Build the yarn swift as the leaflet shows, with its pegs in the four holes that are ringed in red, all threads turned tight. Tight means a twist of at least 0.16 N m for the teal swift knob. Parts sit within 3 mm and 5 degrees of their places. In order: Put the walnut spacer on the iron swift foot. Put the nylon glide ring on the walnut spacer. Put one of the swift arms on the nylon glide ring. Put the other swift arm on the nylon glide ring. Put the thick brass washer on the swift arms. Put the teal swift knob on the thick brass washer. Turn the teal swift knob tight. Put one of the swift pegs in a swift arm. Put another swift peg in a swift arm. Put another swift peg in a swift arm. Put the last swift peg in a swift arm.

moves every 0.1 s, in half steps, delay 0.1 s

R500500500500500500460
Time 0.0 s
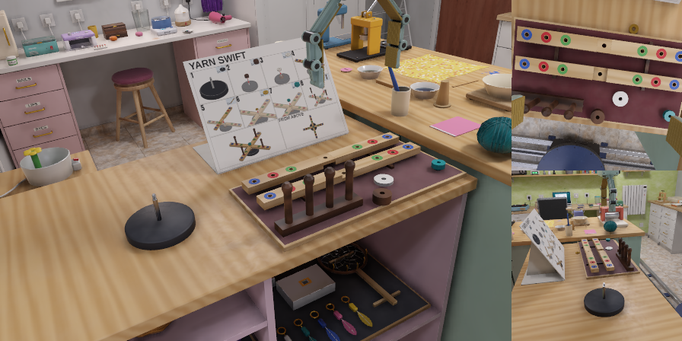C529 R547570464500600500589500545176e580413376

R504510493500498500460
R512524482500492500460
R522546468500486500500
R531564456500480500460
R537578447500476500460
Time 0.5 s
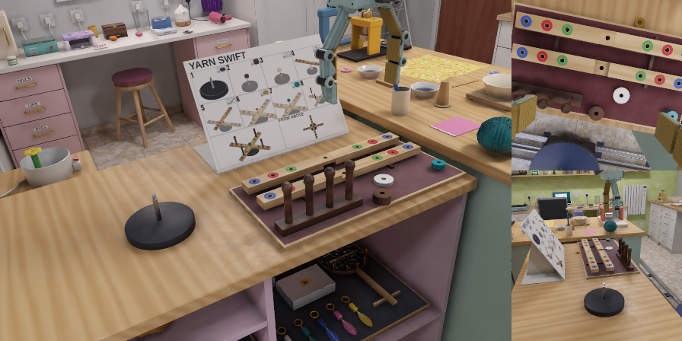C529 R551577459500600500586500552146e580413377

R540582444500474500460
R531580454500480500460
R519576470500488500460
R509566486500494500462
R503552495
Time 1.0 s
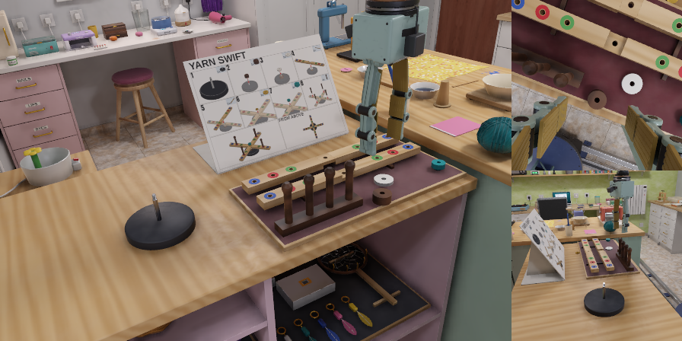C529 R558598448499600500575500566074e581416382

R500532498499498498500
hold
R500500500500500500500
hold
hold
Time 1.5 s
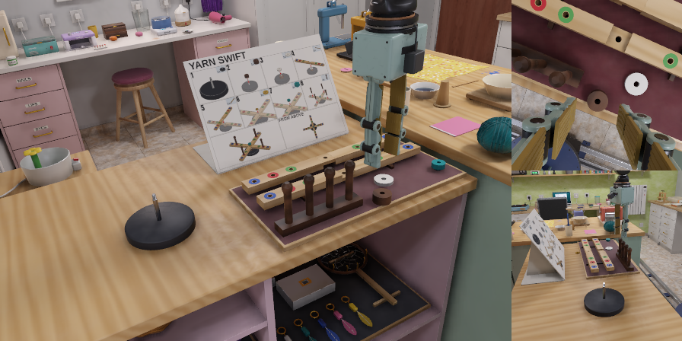C529 R559604447500600500575500567058e579420387

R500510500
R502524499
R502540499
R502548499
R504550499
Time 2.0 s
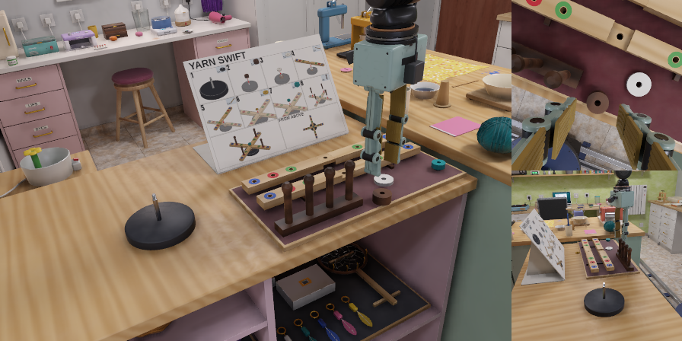C529 R559610447500600500575500567058e578422390

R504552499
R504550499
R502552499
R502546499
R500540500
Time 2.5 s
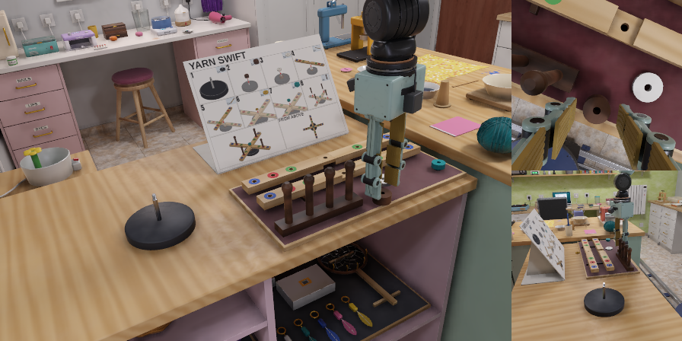C529 R560624447500600499575500567058e576431399

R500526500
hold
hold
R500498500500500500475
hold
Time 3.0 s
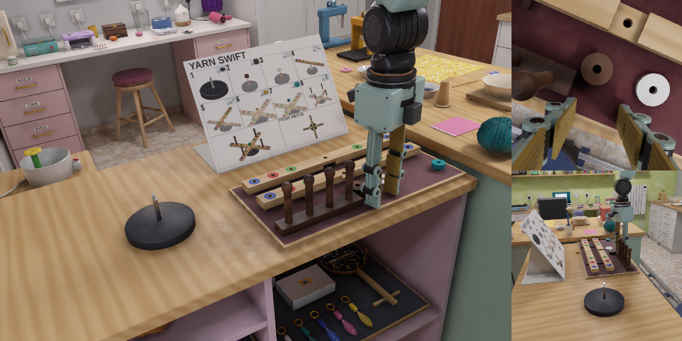C529 R560628447500600500575500567058e575435403

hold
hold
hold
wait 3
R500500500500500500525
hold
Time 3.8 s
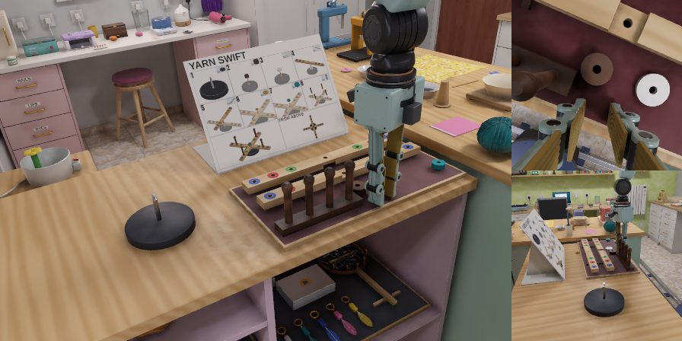C529 R560628447500600500575500567033e574435403

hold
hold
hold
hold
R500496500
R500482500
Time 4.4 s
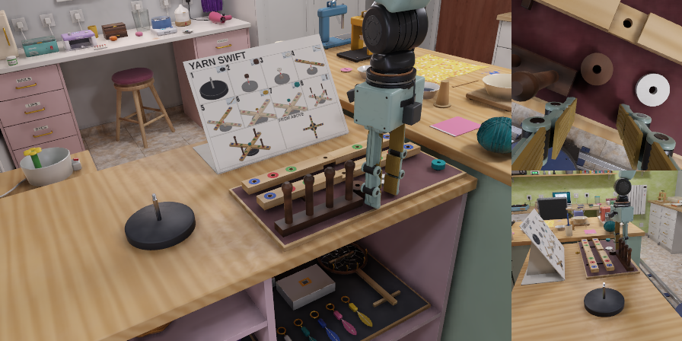C529 R560628447500600500575500567058e574435403

R500466500
R500460500
R500466500
R500480500
hold
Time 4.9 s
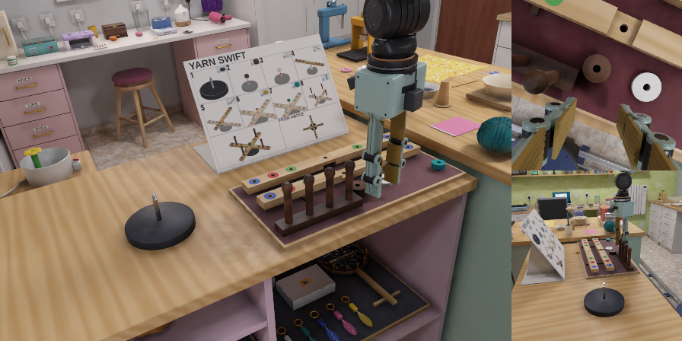C529 R560620447500600500575500567058e576430398

hold
hold
R500480500
R500456500
R500424498
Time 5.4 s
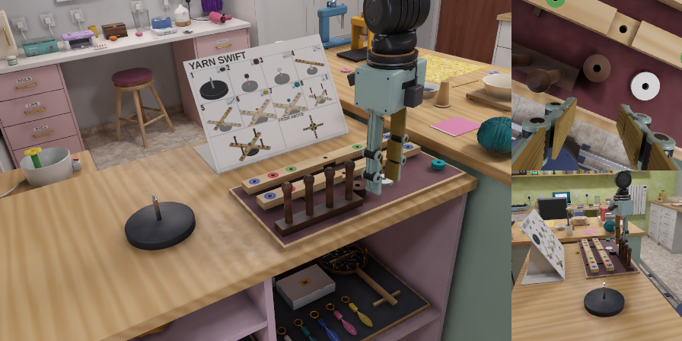C529 R560619447500600500575500567058e577428397

R500410500
R498414501500504500500
R495430505500510500500
R489460510498518500500
R487482511498528500500
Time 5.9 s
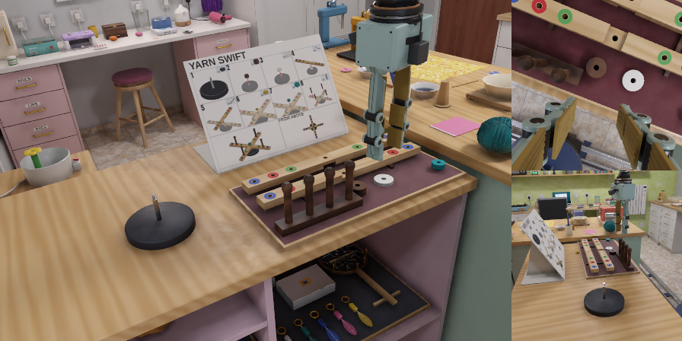C529 R559598447500600501577500564058e581416382

R482498516498534500500
R480500516500538500500
R479502518500538500500
R480502516500538500500
R482502516500538500500
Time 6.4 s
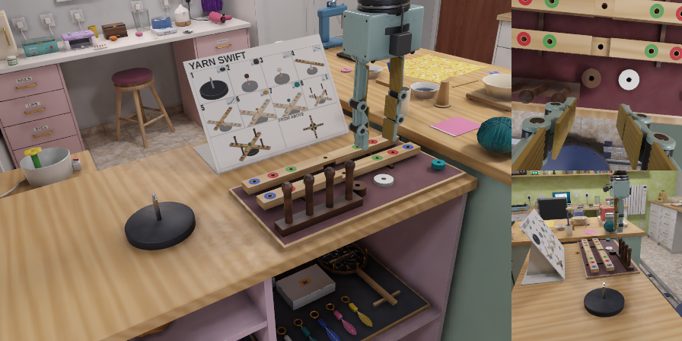C529 R555596451500600500593500538058e579417383

R482502516500538500500
R482502516502538500500
R482504514501536502500
R488518509500528502500
R490536508500518500500
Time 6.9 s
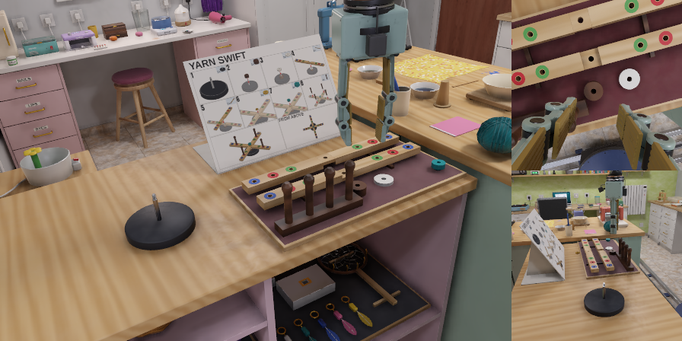C529 R550596455500600500600500503058e576420386

R492556506502510500500
R498566501
R502574500
R500572500
R500560500
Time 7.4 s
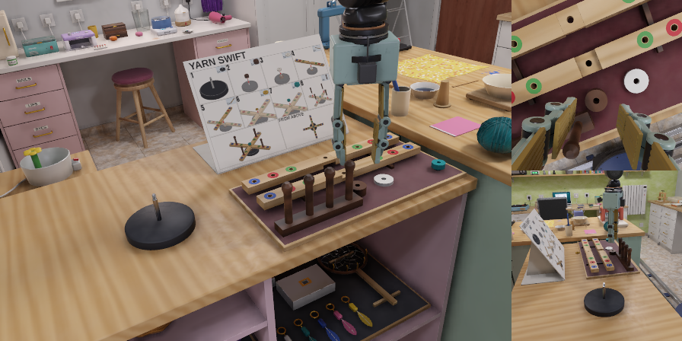C529 R549611456500600500600500494058e572428395

R500546498
R500524498
hold
R500498500500500500500
hold
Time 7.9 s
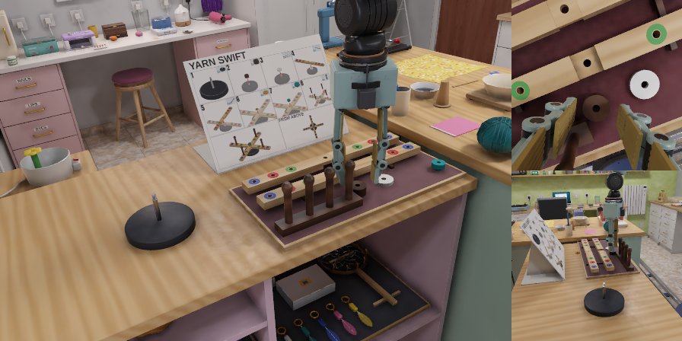C529 R549621456500600500600500494058e570434401

hold
R500516502
R498530501
R498536501
R500530502
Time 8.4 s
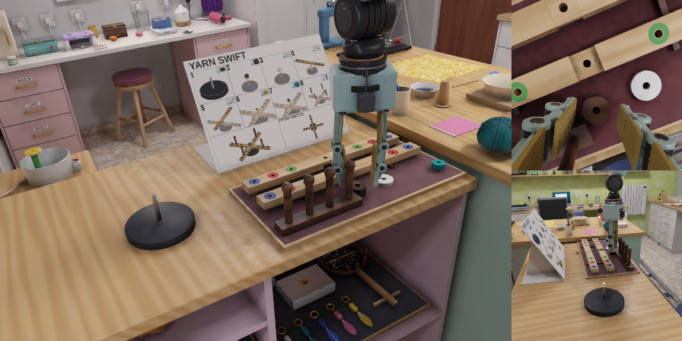C529 R549624456500600500600500494058e569436403

R500518502
hold
hold
R500500500500500500475
hold
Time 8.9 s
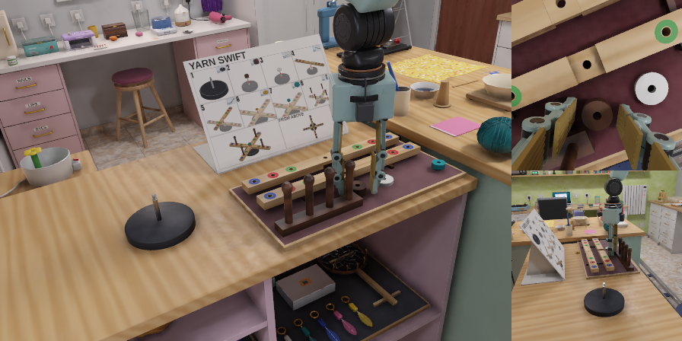C529 R548628457500600500600500494058e568439405

hold
hold
hold
hold
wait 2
R500482500
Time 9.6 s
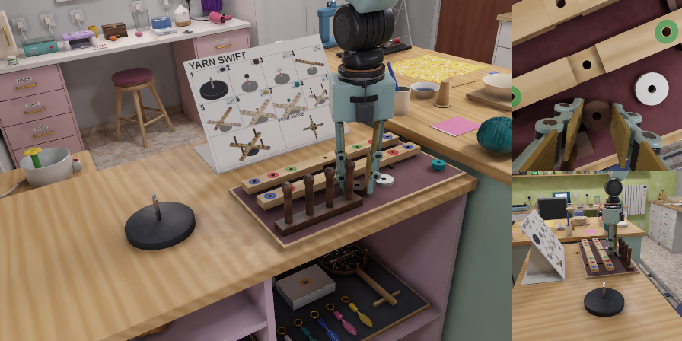C529 R548628457500600500600500494038e568439405

R498460500
R490432498
R480416497500500500500
R464408494
R448410492
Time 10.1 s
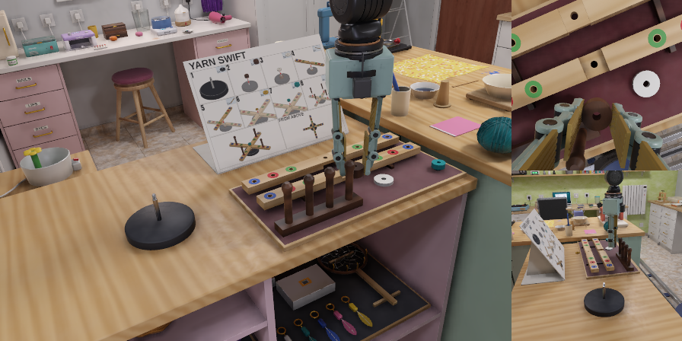C529 R546613456500600501600500494038e570431397

R432426490
R418442489
R406470488
R396492486
R393506485
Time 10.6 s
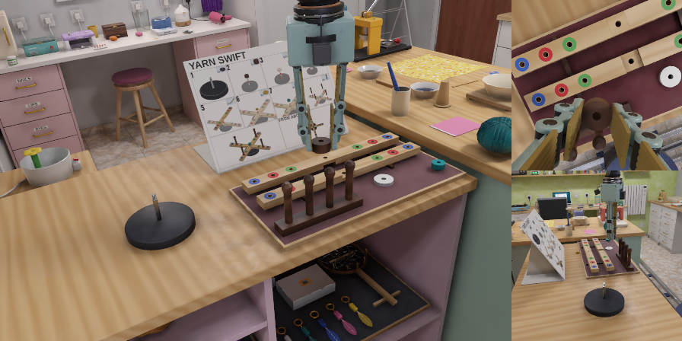C529 R525597453501600500600499494038e563424385

R393506485
R393506485
R393508485
R391506485
R391506483
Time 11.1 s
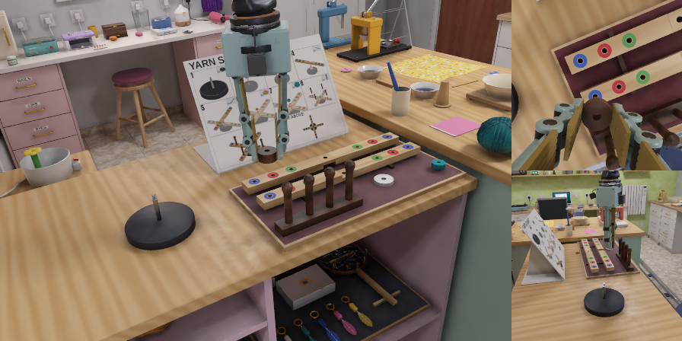C529 R497599449502600500600498494038e547430383

R393506485
R393506485
R393506485
R393506485
R393506485
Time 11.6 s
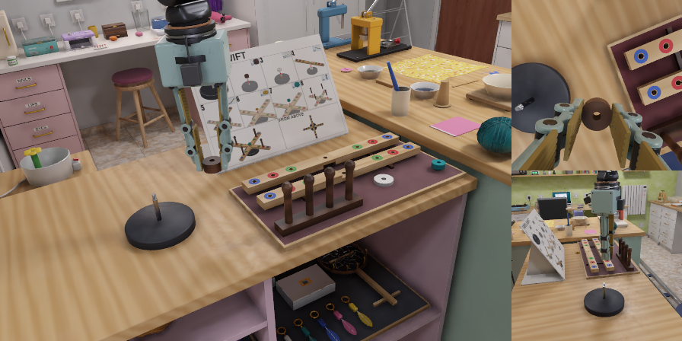C529 R469600445502600500600498494038e531438380

R393508485
R396510486
R406514488
R432520492
R460526495
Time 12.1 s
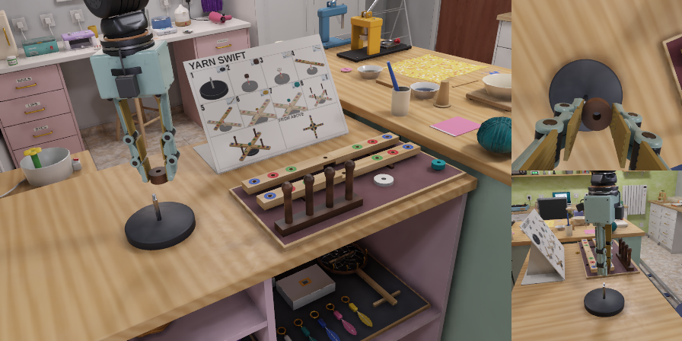C529 R442602441502600500600498494038e515449378

R484516498
hold
R502500500
hold
hold
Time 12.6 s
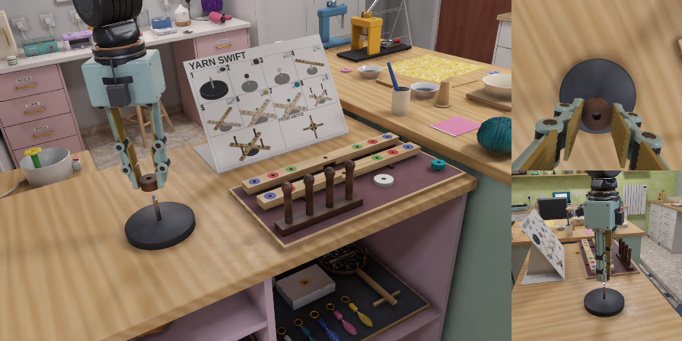C529 R439605441500600500600500494038e512452378

hold
R502508500
R502516500
R502520500
R502518500
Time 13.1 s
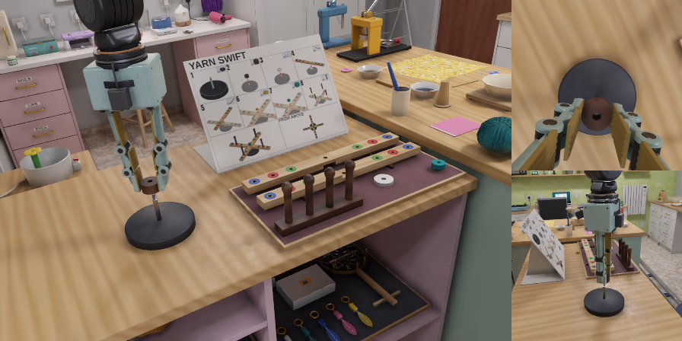C529 R439607441500600500600500494038e512453379

R502518500
R502520500
R500532500
R500544500
R500554500
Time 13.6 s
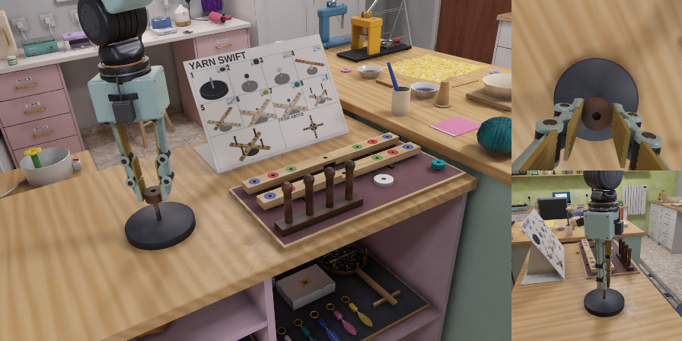C529 R439614441500600500600500494037e510456380

R500552500
R500544500
R500534500
R500520500
R500508500500500500519
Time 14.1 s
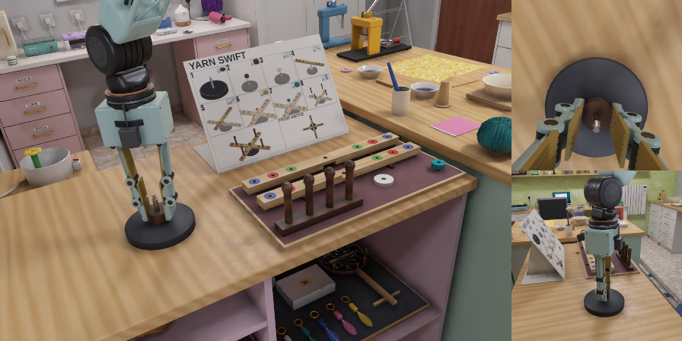C529 R439625441500600500600500494037e507463383

hold
hold
R500500500
hold
hold
R500482500
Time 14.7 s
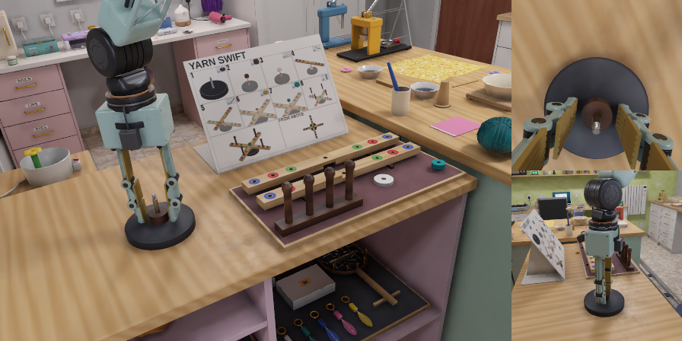C529 R439626441500600500600500494056e506463383

R500460500
R500430500
R504416501500500500506
R518422502500498500500
R537444507500496500500
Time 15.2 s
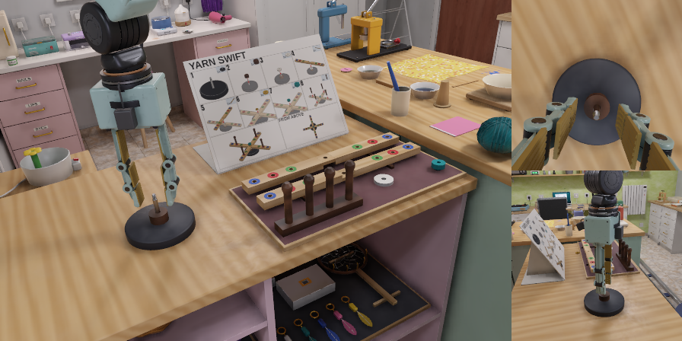C529 R440613441500600500600500494056e510456380

R565476513498492500500
R588496518499490498500
R602508522499488498500
R606510523499488498500
R606510523499488498500
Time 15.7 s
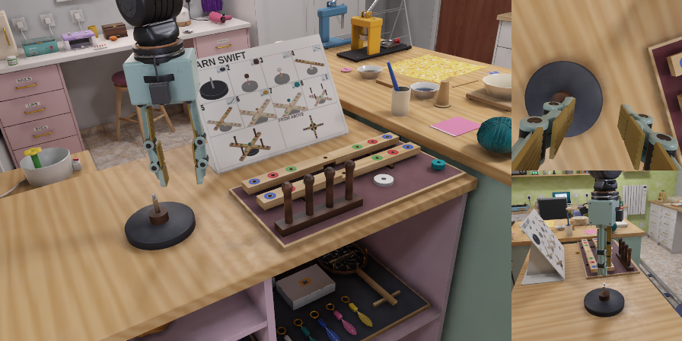C529 R458607445499600500600501502062e522445381

R606512521500486498500
R606512521500486498500
R608510521499488498500
R606512523499488496500
R606510521501488496500
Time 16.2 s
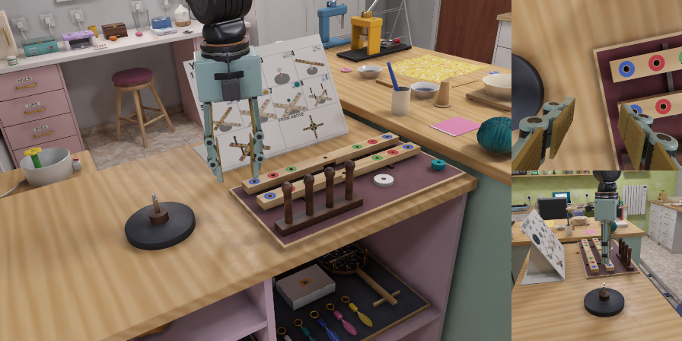C529 R486610450498600500599502514062e537439387

R606510521501488496500
R606510521500488498500
R606512523499488498500
R608510521499488496500
R606512523501488496500
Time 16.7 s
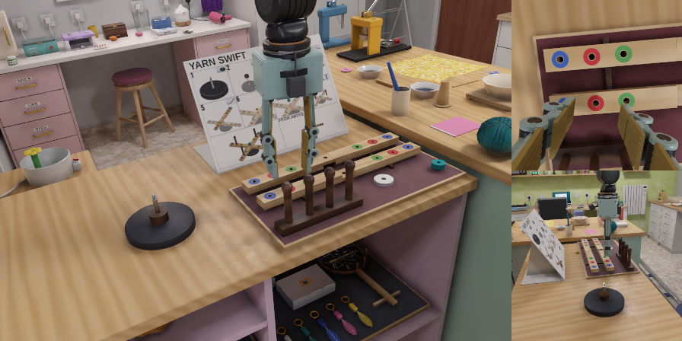C529 R514612456498600500597502525062e552435393

R604512520501488496500
R606510521501488496500
R606512521501488496500
R606510523500488498500
R604512520499488498500
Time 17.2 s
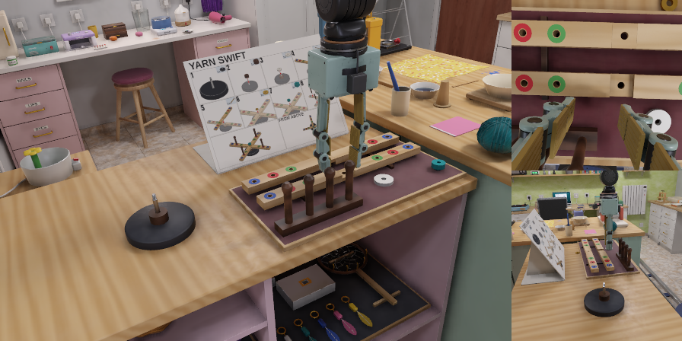C529 R542615461499600500593501536062e568433399

R596520520501488496500
R580528517501490496500
R553534510501494496500
R526534504
R506522501
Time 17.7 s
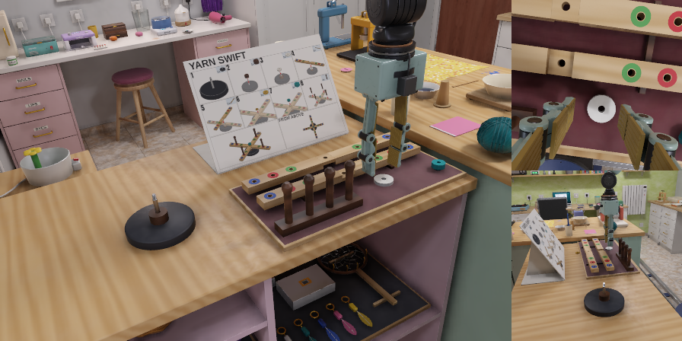C529 R565621466498600499589502545062e582436407

hold
R498500500
hold
R500502500
R500510500
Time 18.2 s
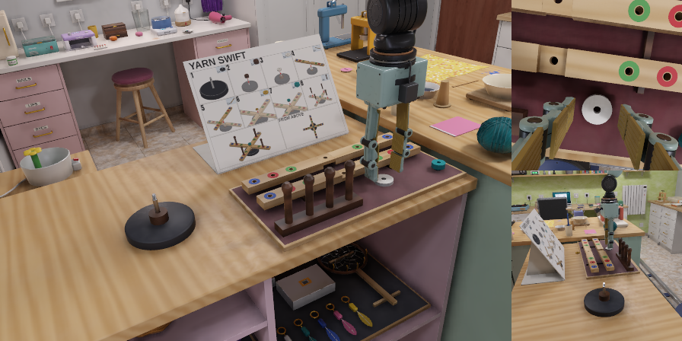C529 R566624466500600500589500545062e581438408

R500518500
R500522500
R500520498
hold
hold
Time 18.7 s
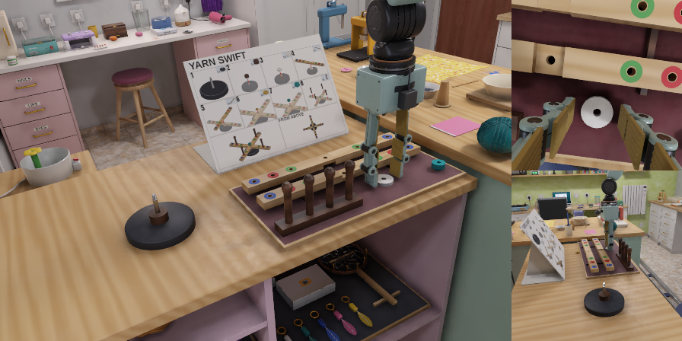C529 R566628466500600500589500545062e580441411

hold
R500500502500500500475
hold
hold
hold
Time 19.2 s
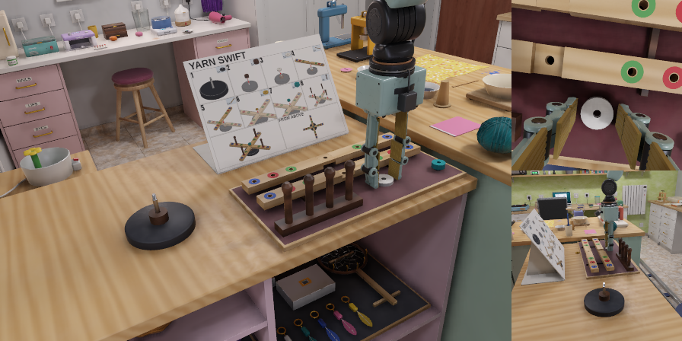C529 R566629466500600500589500545049e580441411

hold
hold
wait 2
R494484499
R482466496
R455452490
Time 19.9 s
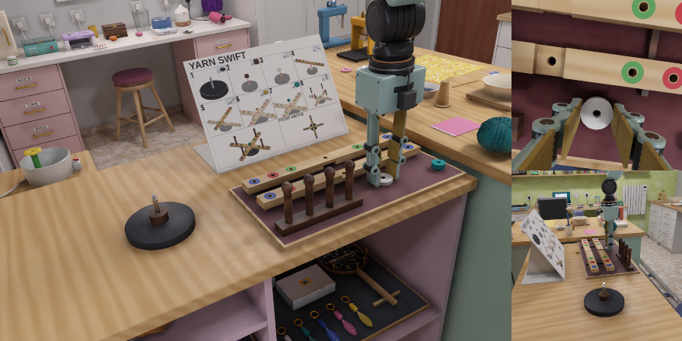C529 R565627466500600500589500545043e580440410

R427452485
R406462480
R396474480
R392484481
R392486479
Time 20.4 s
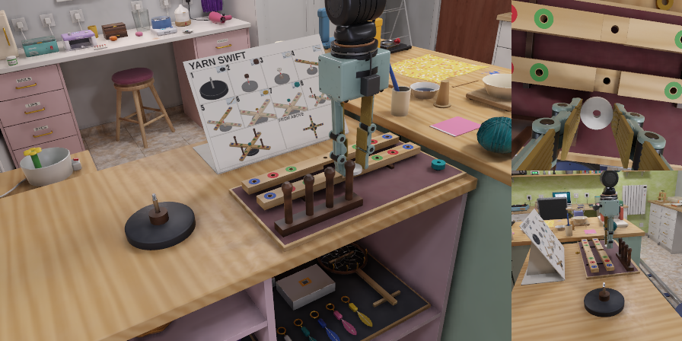C529 R543617462501600500589499545043e569434401

R394488479
R392488479
R392488479
R392488479
R394488479
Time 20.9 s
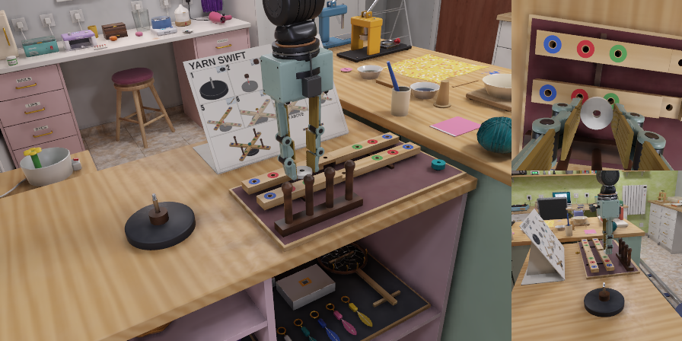C529 R515613456502600500589498545043e553436394

R392488479
R394490479
R394490479
R394488479
R392486479
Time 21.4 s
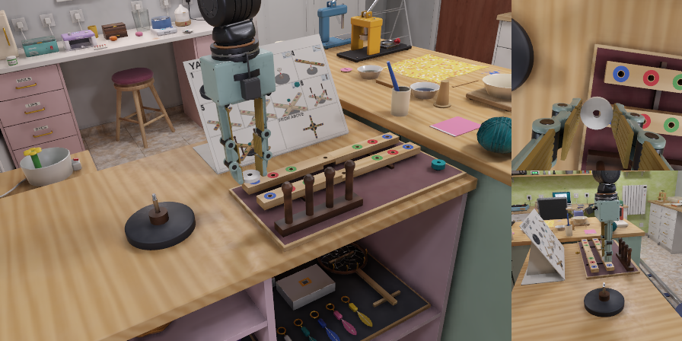C529 R487610450502600500589499545043e537439388

R392488479
R392490479
R392488479
R394488479
R398492480
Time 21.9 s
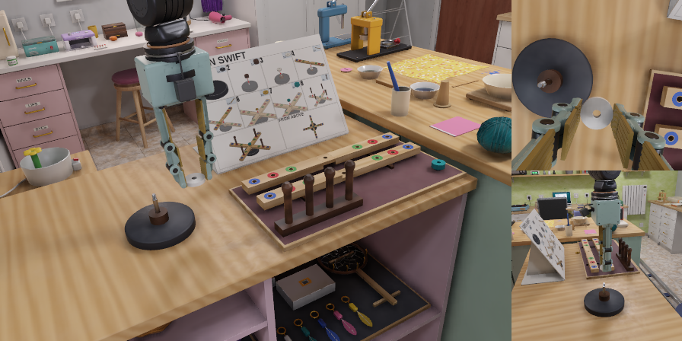C529 R458606444502600500589499545043e523445382

R406496482
R431508488
R459520492
R482516498
hold
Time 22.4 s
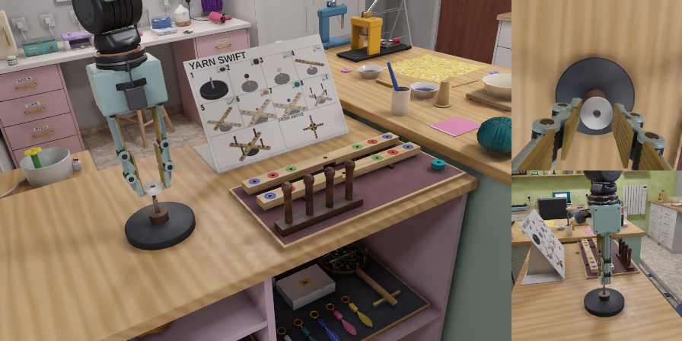C529 R439608441501600500589499545043e511453379

hold
hold
R502504500
R502510500
R501516502
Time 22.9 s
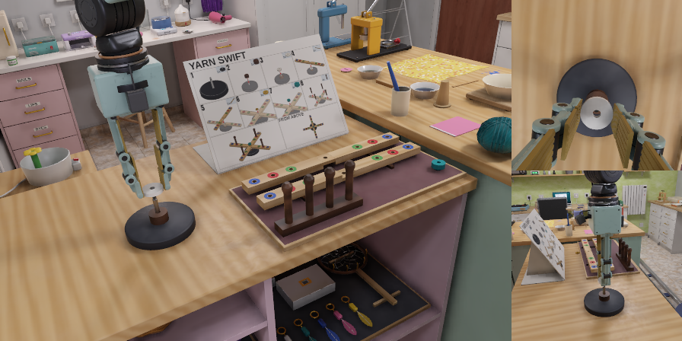C529 R439609441500600500589500545043e511453379

R500520502
R500534500
R500546500
R500548500
R500538500
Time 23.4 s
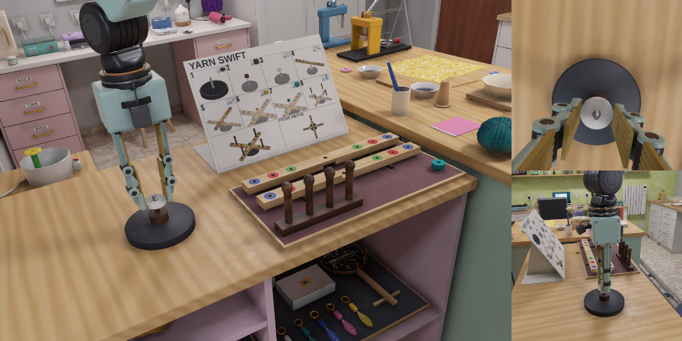C529 R439617441500600500589500545043e509458381

R500520500
R500510500500500500517
hold
hold
hold
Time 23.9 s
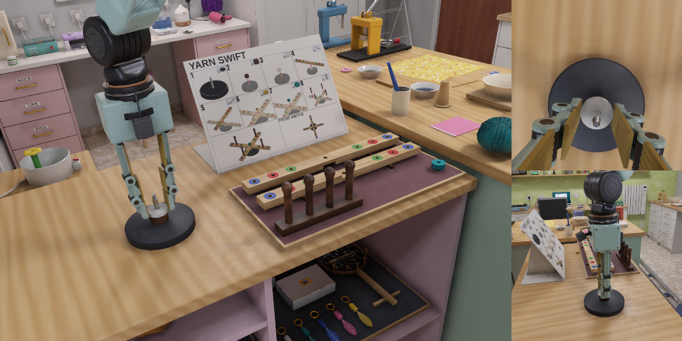C529 R439621441500600500589500545048e508460382

hold
hold
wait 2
R500480500
R502456500
R506430501500498500500
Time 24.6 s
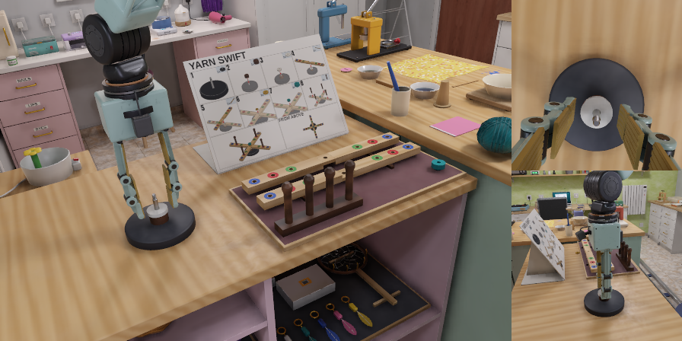C529 R439619441500600500589500545060e508460382

R511424505500494500494
R533442510500486500500
R554470517500476500500
R577496522498468500500
R586504526499464498500
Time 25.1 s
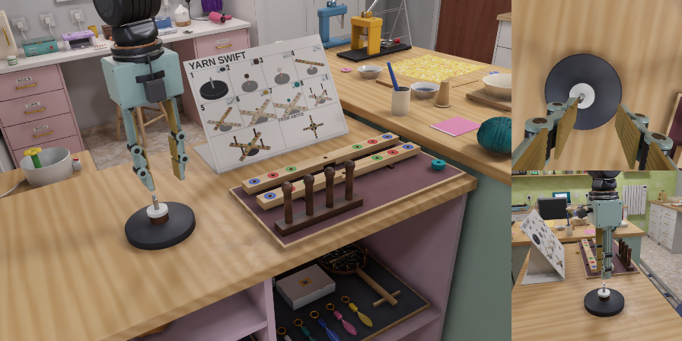C529 R448605444499600501582500557054e516449379

R592508528499462498500
R592508528500460498500
R592508528500460498500
R592506528500462498500
R592508528499462498500
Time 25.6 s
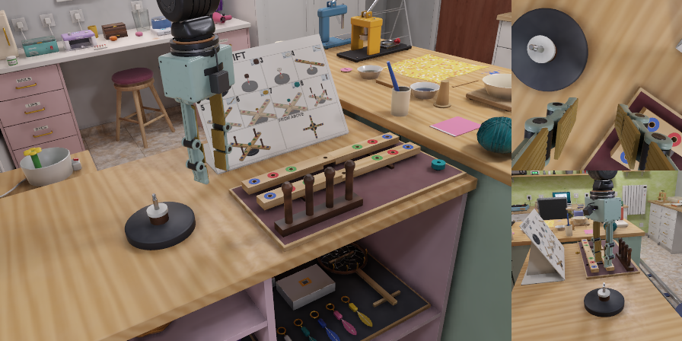C529 R472607451499600500557500582054e529443385

R592506528499460498500
R592508530500460498500
R592508528501462496500
R593508526501462496500
R590508527500460498500
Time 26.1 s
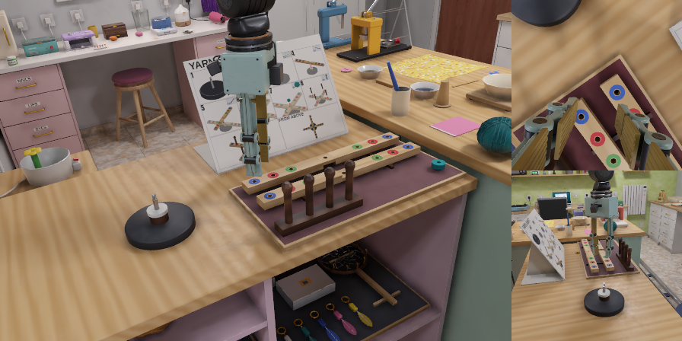C529 R497609458499600500524501597054e542439391

R592508528500460498500
R592506528500462498500
R593508526501462496500
R592508528501462496500
R592508528500460498500
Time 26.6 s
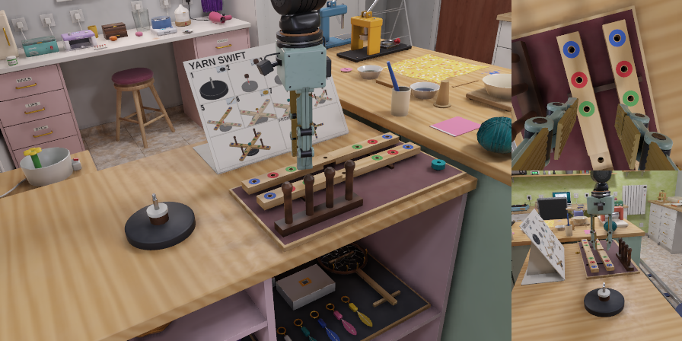C529 R521611465499600500488500599054e556437397

R592510528500462498500
R582514525500466498500
R569522522501470496500
R546532513501480496500
R523536505503490497500
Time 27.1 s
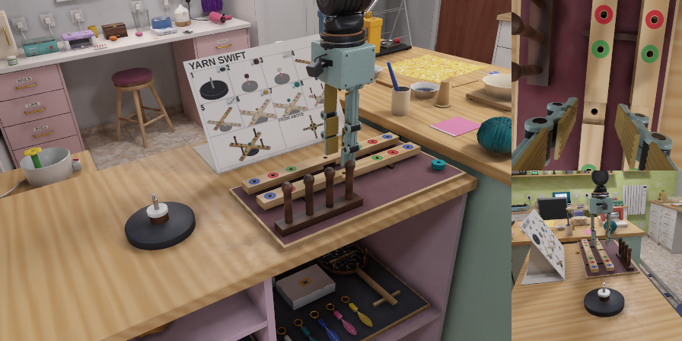C529 R543615472499600499457500590054e569438404

R508524502
R502508500500500498500
hold
hold
R498516500
